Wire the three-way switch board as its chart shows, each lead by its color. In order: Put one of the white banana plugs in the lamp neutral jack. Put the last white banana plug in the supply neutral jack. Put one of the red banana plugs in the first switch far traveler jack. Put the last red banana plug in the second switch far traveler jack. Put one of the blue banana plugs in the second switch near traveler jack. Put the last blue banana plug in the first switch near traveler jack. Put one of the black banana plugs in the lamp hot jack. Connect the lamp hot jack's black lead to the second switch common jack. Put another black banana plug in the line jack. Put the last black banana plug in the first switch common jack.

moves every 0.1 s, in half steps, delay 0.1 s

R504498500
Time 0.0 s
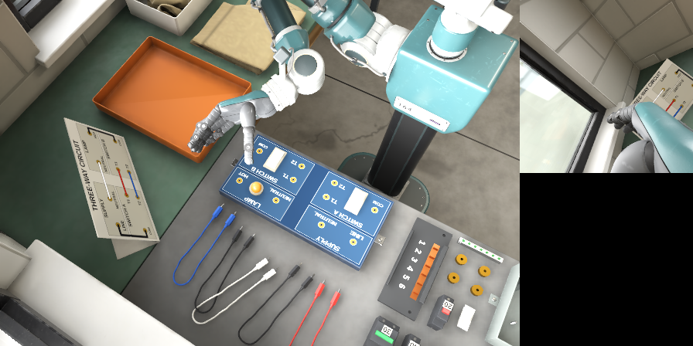C565 R474681343466521408408514537096t515488623i521606624m504606625r487607622l472604602e489654452

R504496500
R504490500e498496504
R504480500e498484504
R504468500e498474504
R504460500e498466504
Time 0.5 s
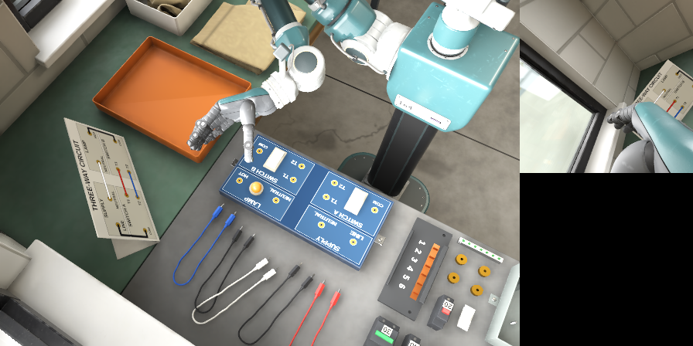C565 R474679343466522408408514537096t515488623i521606624m504606625r487607622l472604602e489652452

R502450500e500460504
R502442500e501456506
R504446500e501458506
R504452500e500460504
R504456500e498462504
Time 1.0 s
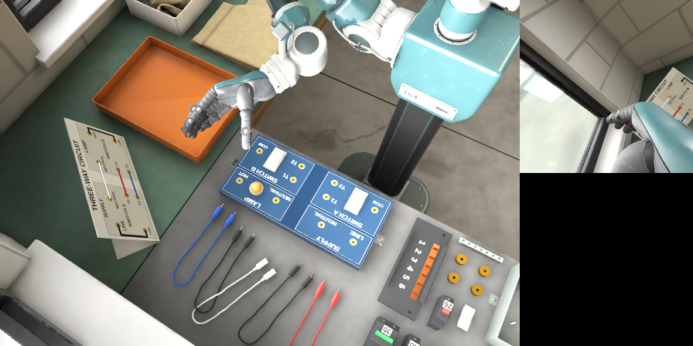C565 R474666343466522408408514537096t515488623i521606624m504606625r487607622l472604602e490641453

R504454500e498462504
R504456500e498462504
R504456500e498462504
R504456500e498462504
R504454500e498462504
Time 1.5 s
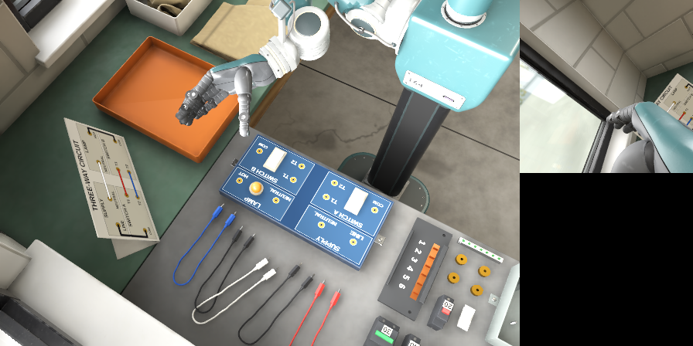C565 R474655343466522408408514537096t515488623i521606624m504606625r487607622l472604602e490630453

R504456500e498462504
R504458500e498462504
R504456500e498462504
R504454500e498462504
R504456500e498462504
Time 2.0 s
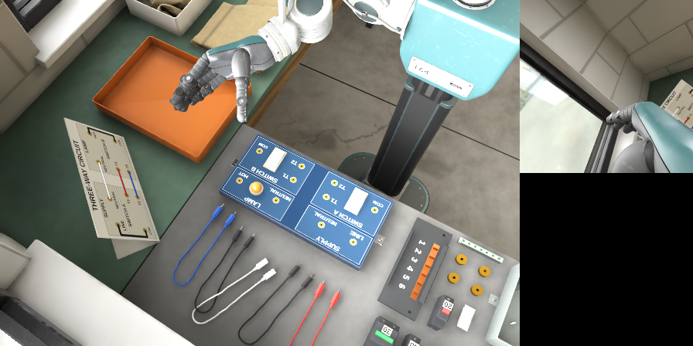C565 R473644343466522408408514537096t515488623i521606624m504606625r487607622l472604602e490619453

R504458500e498462504
R504456500e498462504
R504454500e498462504
R504454500e498462504
R504454500e498462504
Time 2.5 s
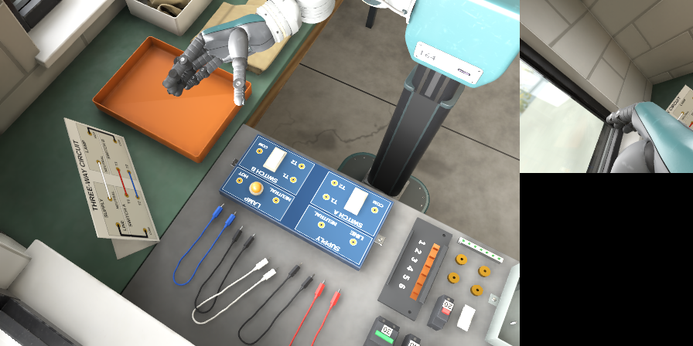C565 R473633343466522408408514537096t515488623i521606624m504606625r487607622l472604602e490607453

R504456500e498462504
R504456500e498462504
R506460500e496462504
R506468500e494464501
R504478500e496478502
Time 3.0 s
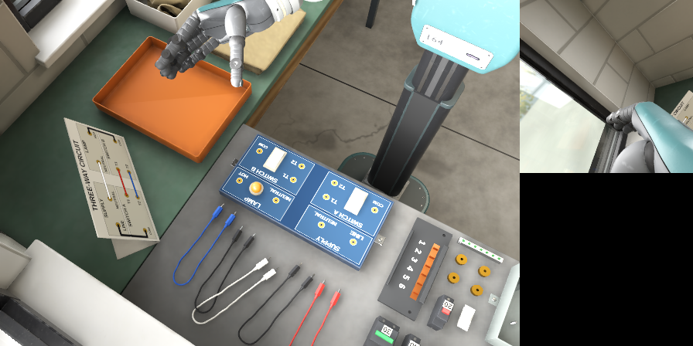C565 R474622343466522408408514537096t515488623i521606624m504606625r487607622l472604602e490596452

Re498494504
hold
hold
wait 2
B504497507
B511491520
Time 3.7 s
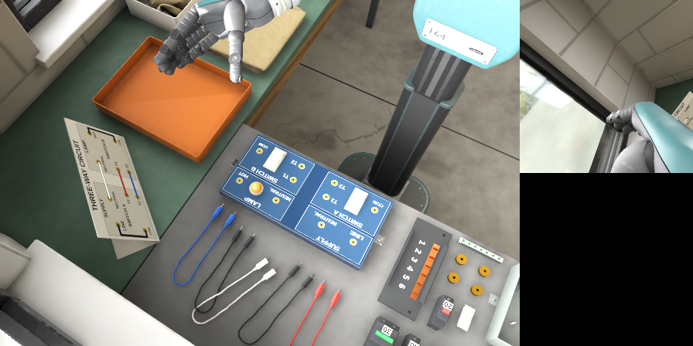C565 R473620343466522408408514537096t515488623i521606624m504606625r487607622l472604602e489593452

B521482538
B531475554
B538470565
B542468572
B542468573
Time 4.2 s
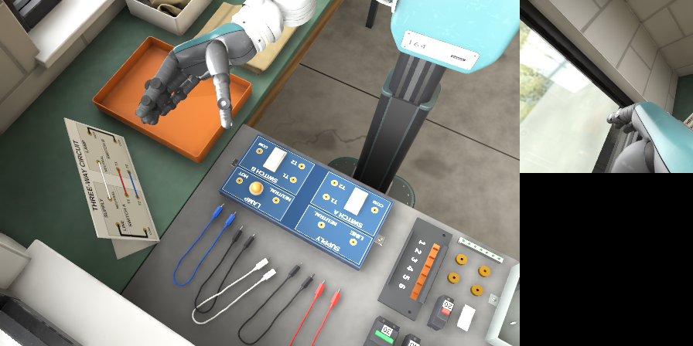C565 R469620319482521404403515522096t515488623i521606624m504606625r487607622l472604602e471593433

R512496499 B540470570
B535474561
B528479550
B519485534
B509492517
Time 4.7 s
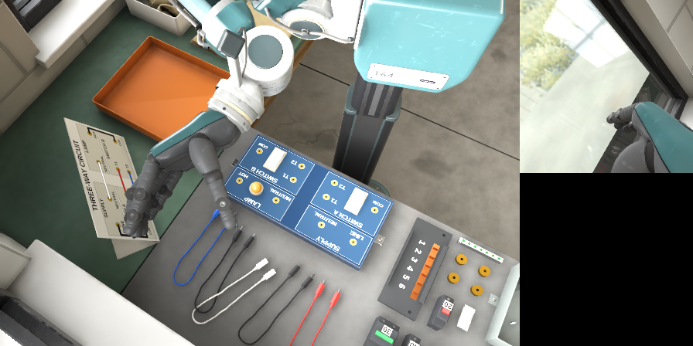C565 R472621284503522402401514500096t515488623i521606624m504606625r487607622l472604602e448592394

hold
hold
hold
hold
hold
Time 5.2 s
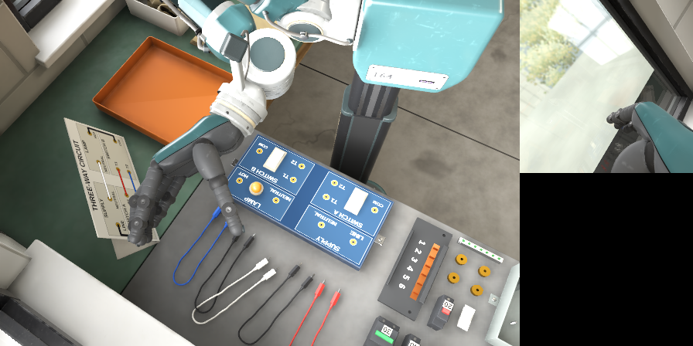C565 R474620284505521402401514498096t515488623i521606624m504606625r487607622l472604602e445592390

hold
hold
hold
R506498504
Ri499500500m500496500
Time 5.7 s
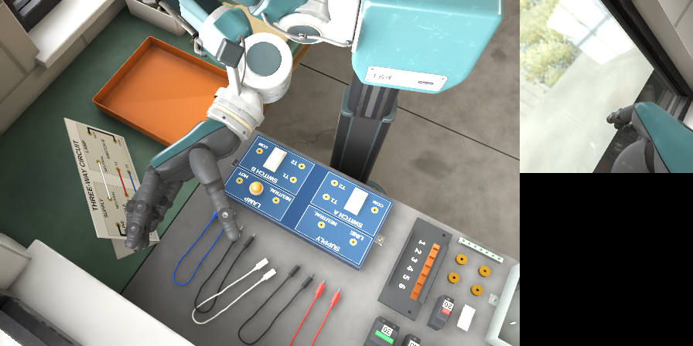C565 R473620283505522402401514498096t515488623i521606624m504606625r487607622l472604602e445593390

Ri497500500m500476497r500484501l500495502
Ri496500500m501449480r500456492l502471507
Ri495500500m502445456r502438465l506442491
Rm502465456r503452448l507441463
Rm501487473r502478457l505466455
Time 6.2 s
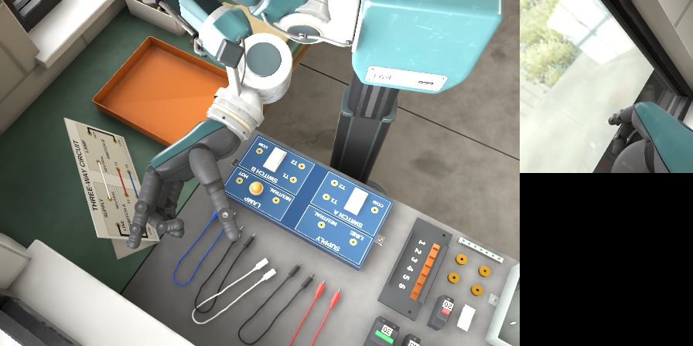C565 R473620282505522402401514498074t515488623i516605624m505549594r488550601l475558604e445593390

Rl501493468
Rm500499495r500500495l500501489
Rr500500498
Rr500500498l501500498
Rr500500498
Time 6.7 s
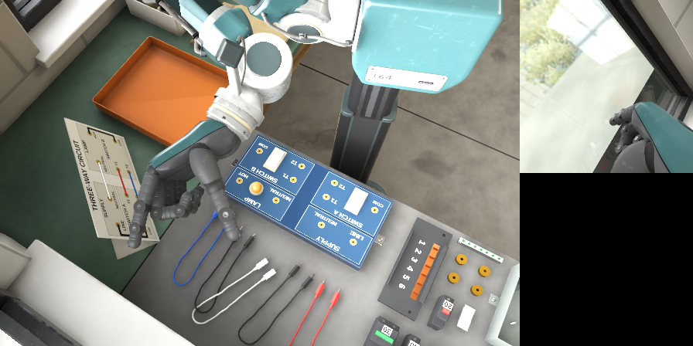C565 R473620283505522402401514498072t515488623i515605624m506544575r490540569l479539562e445593390

Rr500500498l500500498
Rl500500498
hold
Re503496506
R504500500e517474511
Re533456517
Re541448519
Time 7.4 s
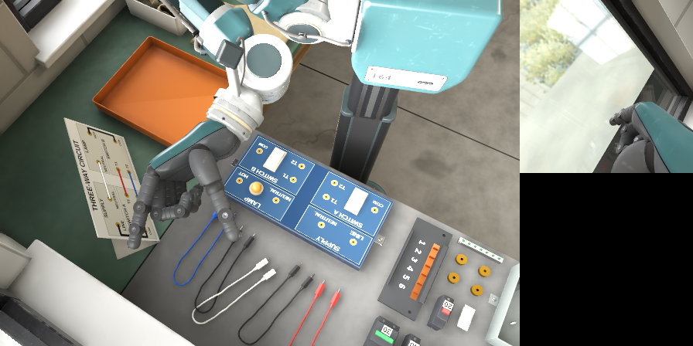C565 R473621282505521402401514498072t515488623i515605624m506544574r490540567l479539560e447590390

Re547446518
Re551446516
R498502502500502496500t500504501i500491502e545456514
R486510499501506488500t500509502i500485502e517482507
R470520498500512478500t500511501i500484501e488510503
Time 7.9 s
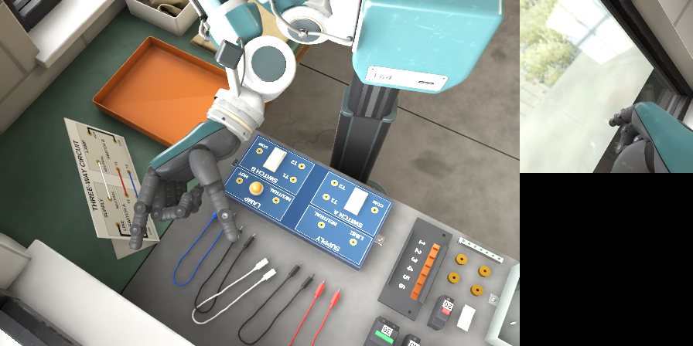C565 R472621282504521402401516499067t515490624i515600625m506544574r490540567l479539560e459576393

R456530498499516466500t500513500i500488500e470530502
R448540502497520458500t500510500i500489500
R443548509496524450500t500511500i500488500
R443556515496528446500t500512500i500488500
R444558517495532443500t500511500i500488500
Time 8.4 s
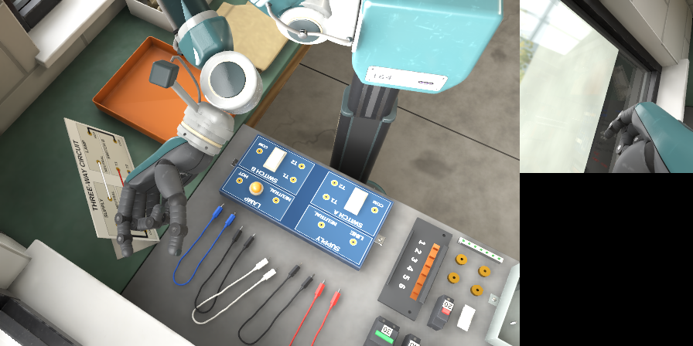C565 R459630283495519402414549514039t515508625i515579626m506544574r490540567l479539560e453583394

R447562516495532445500t500510500i500489500
R451566516495534445500t500509500i500494500
R454566516495534445500t500510500i500496500e467558511
R458568519495536445500t500501499i500497499
R464568519495536445500t501514497i502482495m500500498r500501498l500500499
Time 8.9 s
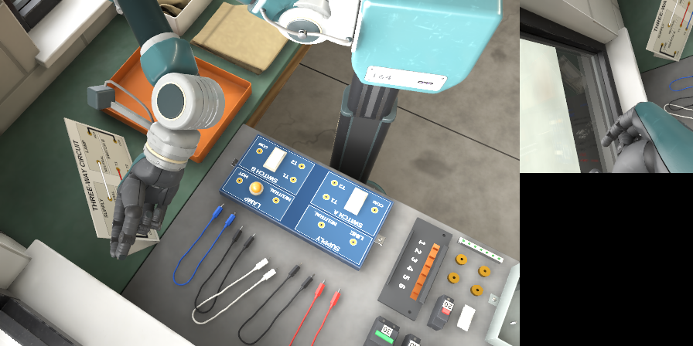C565 R444647287476521405454583530017t515523625i515567626m506543574r490540567l479539560e442598397

R468572521496536446500t500503500i500499500m501500500r500501500l501500500
R474572520496536448500i499503501m500500501l501500500
R478574520496538448500t499498501m500500501
R484574519496540450500
R488574519498540450500
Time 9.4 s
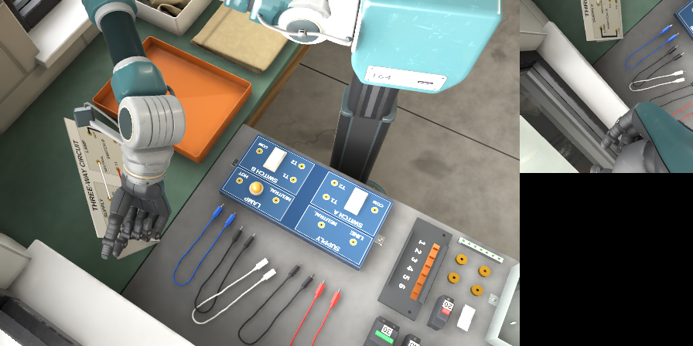C565 R435667292458533415508594533012t515527624i515565625m506543575r490540566l479539560e436614400

R494574520498540450500
R498574520500542450500e491558507
R502576518500542450500e496532506
R506574519502542450500e498526502
R511572517502542452500e496548506
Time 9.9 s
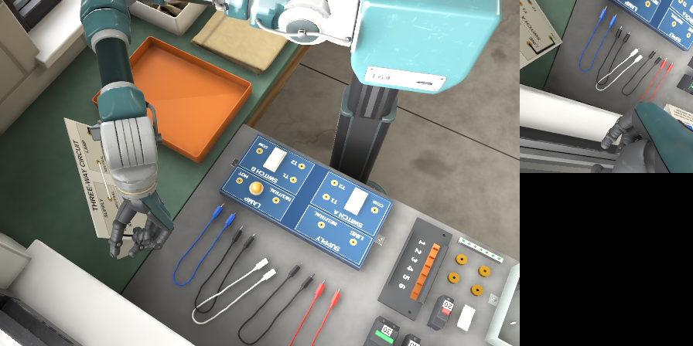C565 R433687298449553433557580519012t515528624i515565625m506544574r490540566l479539560e433628401

R517572515504542452500e496552502
R521570516504544452500
R523572516506544452500
R525566512508544452500
R531566511510544453500e502564502
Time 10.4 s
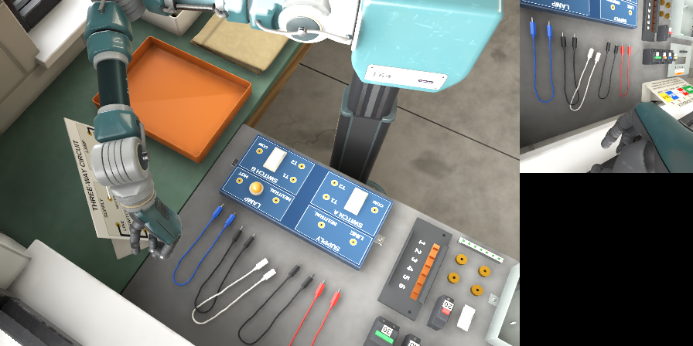C565 R437706303454576454587548493012t515528624i515565625m506544574r490540566l479539560e432637402

R533564511510544453500
R535562511512544455500
R539562509514544455500
R542558507514544455500
R542554505516544455500
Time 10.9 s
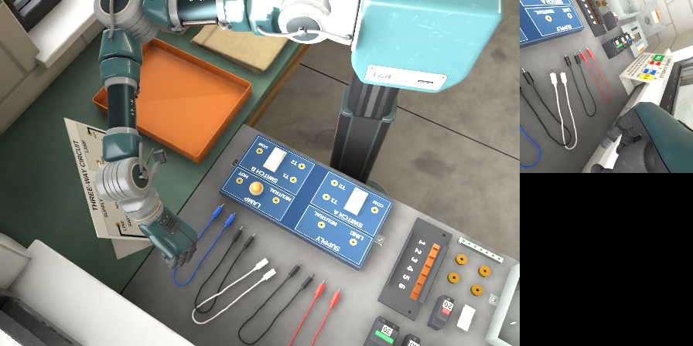C565 R446724306476594478590514459012t515528624i515565625m506544574r490540566l479539560e433652402

R544548506518542455500
R548542502520542455500
R548534502520542455500
R550526500522544458500
R550518500524542458500
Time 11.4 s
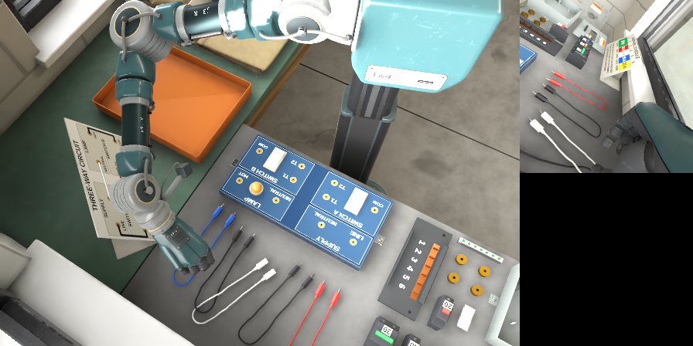C565 R458735307510599497569491428012t515528624i515565625m506544574r490540566l479539560e436665402

R552514500526542458500
R552512498526542458500
R554518498528542458500
R556536499528540458500
R554558498527538462500e528562498
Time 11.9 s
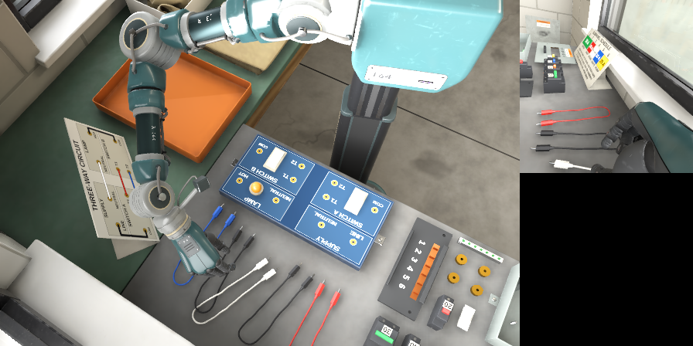C565 R473740307546588508533491406012t515528624i515565625m506544574r490540566l479539560e439671402

R546584500523528470500
R534598503514518481500
R522594504507508493500
R514580505
R508564503
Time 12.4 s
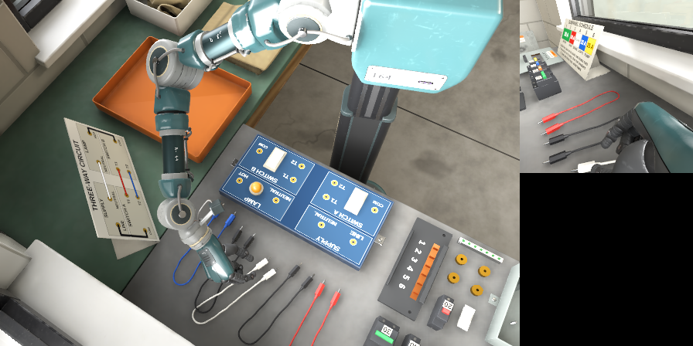C565 R482761308564576510514500401012t515528624i515565625m506544574r490540566l479539560e448688400

R506548504
R504526502
hold
hold
hold
hold
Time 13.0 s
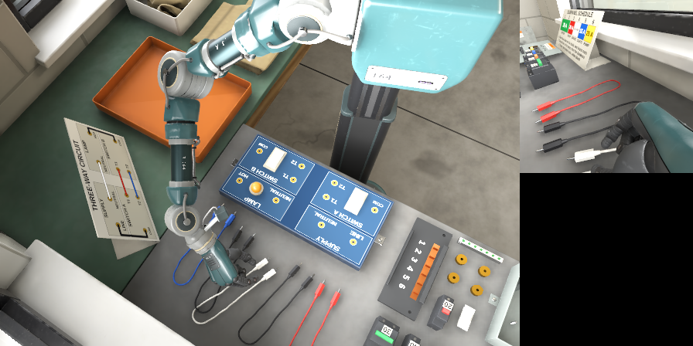C565 R483769308563577510515500401012t515528624i515565625m506544574r490540566l479539560e452694398

hold
R502496502
R504496502
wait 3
R518504499498502500500
R534508499
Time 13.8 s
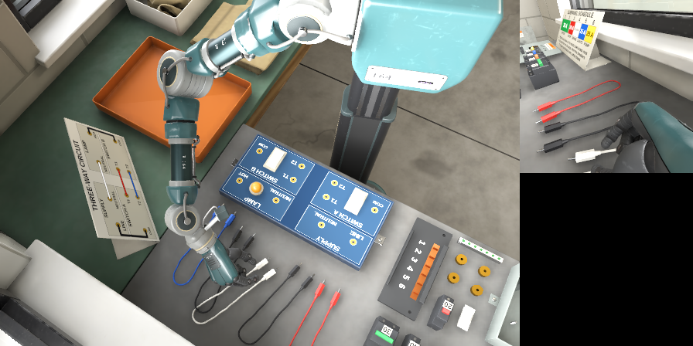C565 R483769308563577510515500401012t515528624i515565625m506544574r490540566l479539560e452694398

R544514500500502500500
R538518497500502500500
R526524498
R514528499
R506526500
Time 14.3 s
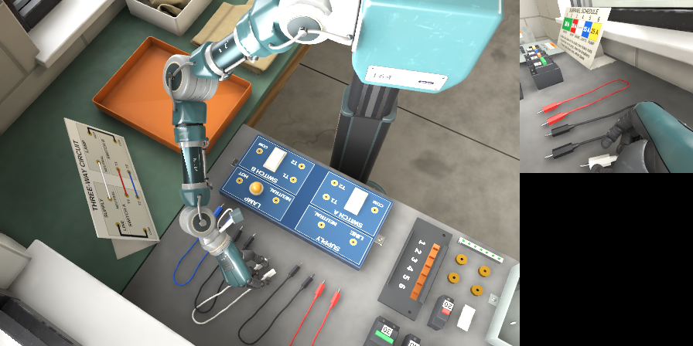C565 R491773308564577508513500401012t515528624i515565625m506544574r490540566l479539560e455697397

R502522500
hold
R502504502
hold
Rt499504500i501495500
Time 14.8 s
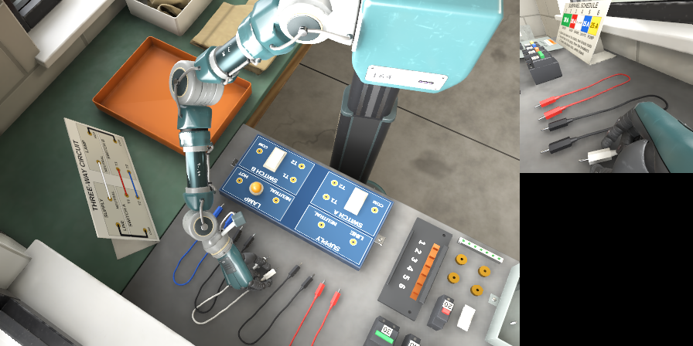C565 R491777307564577508513500401012t516528624i515565625m506544574r490540566l479539560e457700396

hold
Rt498504500i500495500
Rt498504500i500495500
R502502500t498504500i500495500
Rt498501500i500498500
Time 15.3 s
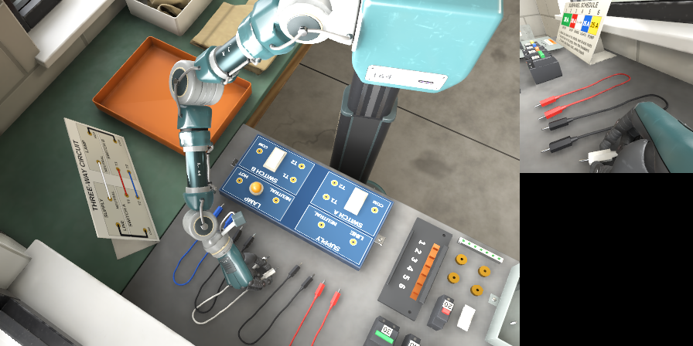C565 R491777308564577508513500401006t517530625i516560626m506543574r490540566l479539560e457700396

Rt499511496i502489495m500500498r500500498l500500499
Rt500523491i504479490m500500497r500500497l500500497
Rt501530487i505473486m500500497
Rm500500497r500500497l501500497
Rm500500497r500500497l501500497
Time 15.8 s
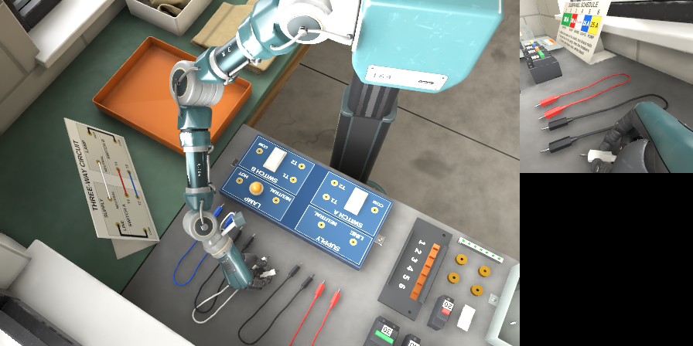C565 R491778308564577508513500401001t518534624i517556624m506544572r490540564l479539557e457700396

Rm500500497
Rm500500497r500500497l500500498
Rm500500497l500500498
hold
Rm500500497r500501497l500501498e508508505
Re519518510
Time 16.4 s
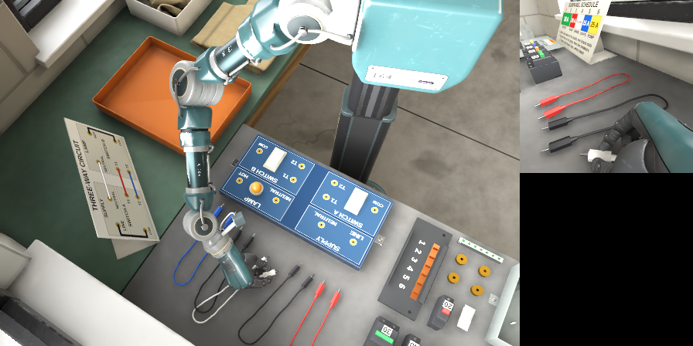C565 R491778308564577508513500401001t518534623i517556625m506544566r490540559l479539553e457700396

Re531528515
Rt501524490i504477489m500501498r500501499l500501499e539532515
Rt501526489i504475488e543534514
R502500500t501523491i504478490r499501499l500501499e547534510
R502496502t500519493i503482492r499501499l500501499e540526507
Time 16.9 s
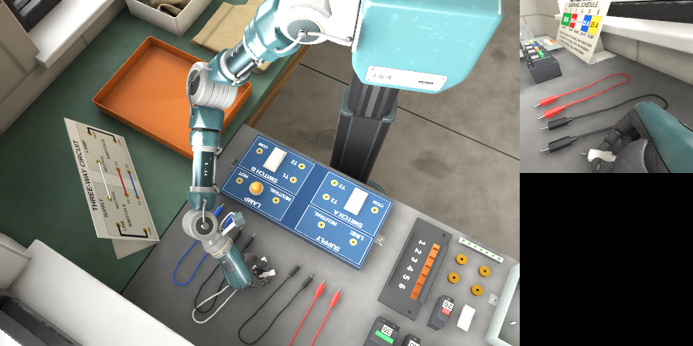C565 R491778308564577508513500401001t518534624i516556625m507545563r490542557l478541551e465706399

R502486502t500516495i503485494m500500499e513506507
R502474502t499511496i502489496r500502499e487490509
R498464502t499512496
R498456502r500501500
R492448501
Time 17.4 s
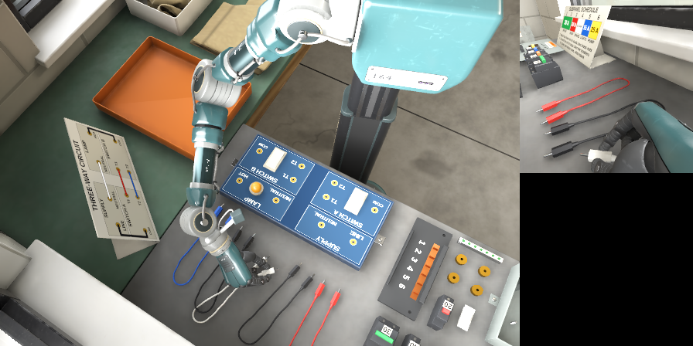C565 R491773308564577508513500401002t517534624i516556625m507545562r490543555l478542550e467707402

R486440503500500502500
R478432504500498504500
R471424506499494508500t500513496i502488496
R467416505497492510500
R464406503497492510500
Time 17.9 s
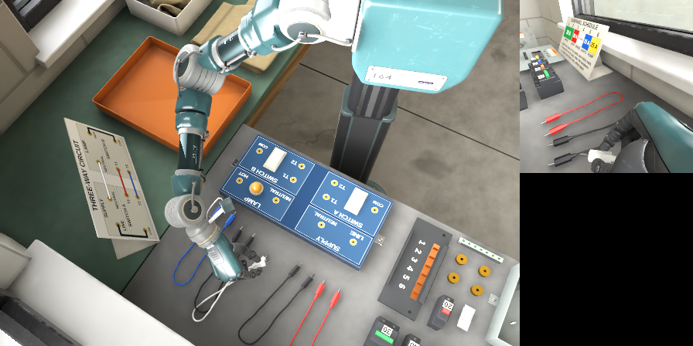C565 R485756308560579509516500401002t517534624i516557625m507545562r490543556l478542550e458699405

R462398503497492512500t500513496i502487495e455444508
R458392503497490514500t500515495i502486494e455440504
R456392500495486518500t501518494i503483493e456436498
R452392498494484522500t501521492i504480491e454430494
R454392496492484525500t502524490i505478489e459432491
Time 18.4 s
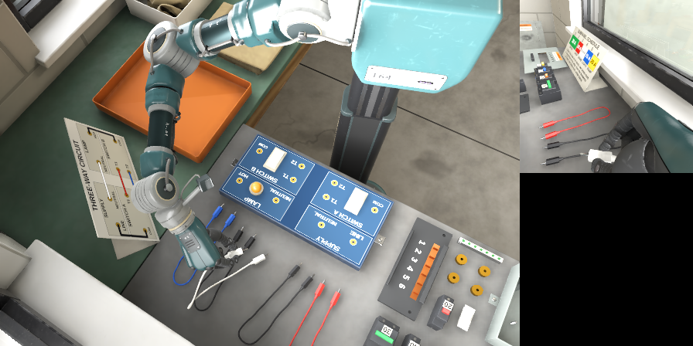C565 R474730308549587511525499403002t517534624i516556625m507545562r490543556l478542550e446684407

R456392496492482525500t502526488i505475487e463430491
R458392497490480527500t502526489i505475488e469434489
R460390497490480529500t500518493i503483493e473436488
R464388497487478531500t500511496i502489496r500500499
R470390503485476531500
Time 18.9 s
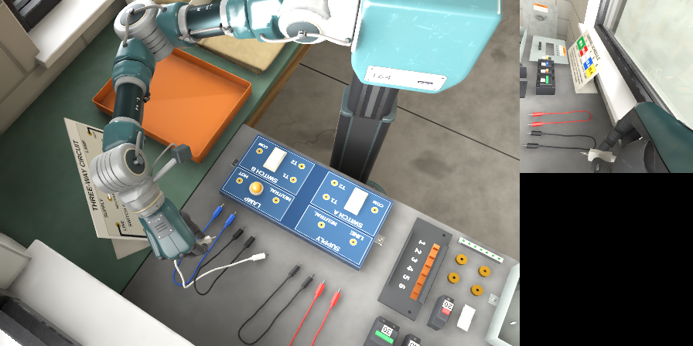C565 R461703306525596510540499409001t518534624i516557625m507545562r490543556l478542550e437667404

R474398520481476533500e495478508
R481412539479474532500
R484428553477476530500t500515495i502486494
R483438557477476530500t500518494i503483493l500500501
R483448561477476530500t501521492i504480491r500500501
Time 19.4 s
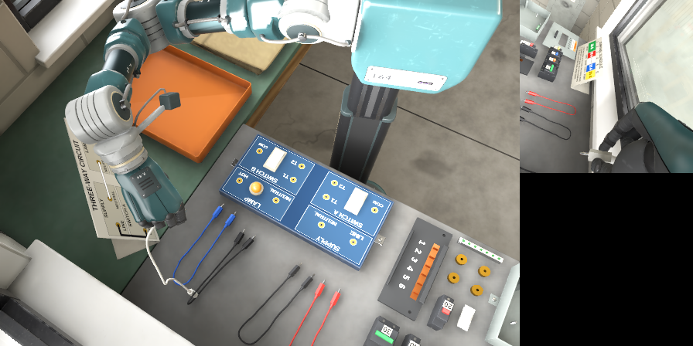C565 R454680313497600494560497420002t517534623i516556625m507545562r490543555l478542550e437664406

R480456569477476530500t501524491i504478490
R477470586476476528500t502526489i505475488
R475488602474474528500t502527488i506474487
R477510612474476526500e579584561
R479528611474478522500e587562588
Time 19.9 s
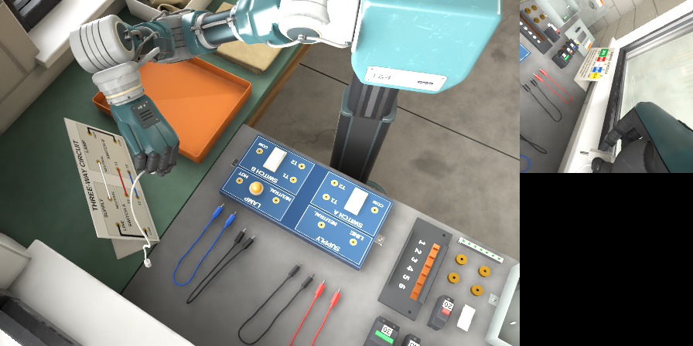C565 R447672333476592469577498436001t518535623i516556625m507545562r490543556l478542551e447683413

R481544605476478520500e598542604
R482556593476478518500e603536595
R484568577477480516500e606532579
R483576565479484514500t501525489i505475487r500500499e600538550
R485582555481486512500t500517494i504482493l501500499e591530538
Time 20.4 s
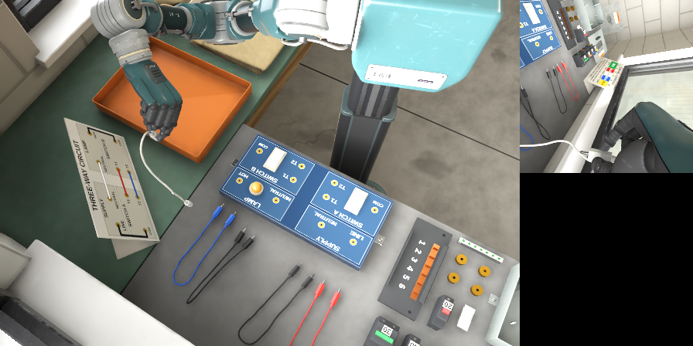C565 R441684355470578445587499451001t518535623i516556625m507545562r490543556l478542551e472695435

R494586546483486511500t499512496i502487495e583518537
R509590535485488509500e582516527
R526590524487490507500t501511497i498487495e582526509
R541590511492492505500i501488495e583532495
R552588500494494505500t502514495i503486494l500500501e580520503
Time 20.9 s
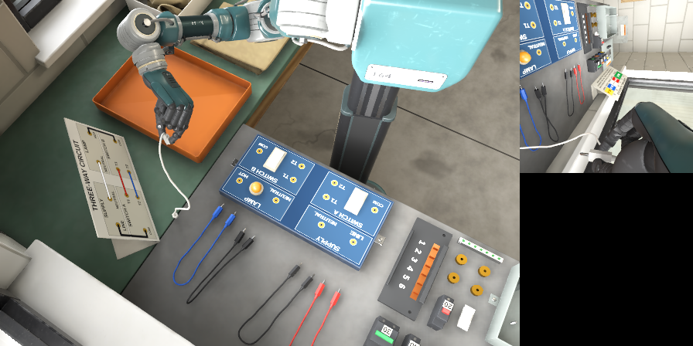C565 R443706365471567432592499461002t517534624i516557625m507545562r490543555l478542550e495702442

R559586493494494503500t502518493i503483493e577500516
R569582492496496502500t501522492i503481492m500500501e577498514
R579576491t501524490i503478490
R592566486t502526489i505475488
R600558480t502527488i506473487e588482509
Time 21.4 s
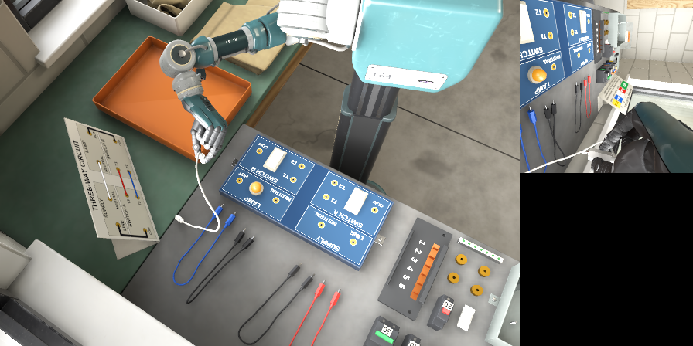C565 R460727364472564428593500464001t518535624i516557625m507545563r490543555l478542551e517704443

R602554478i505473486e569458534
R596556480500500500500e546444548
R588556481e528448546
R578556482e513456537
R568556484e500466528
